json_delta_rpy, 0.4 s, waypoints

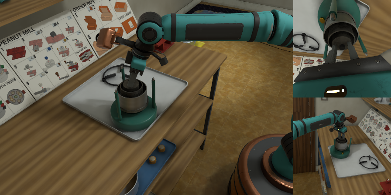R 784 293 192, 32 13 -94, -38 93 0, 34. Camera 411 921 751, 33 -67 -67, -91 -41 -4

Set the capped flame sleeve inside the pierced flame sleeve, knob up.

{"arm": {"position": {"x": 1.2, "y": -1.4, "z": 18.0}, "rotation": {"roll": 0.0, "pitch": -0.1, "yaw": -1.0}}}
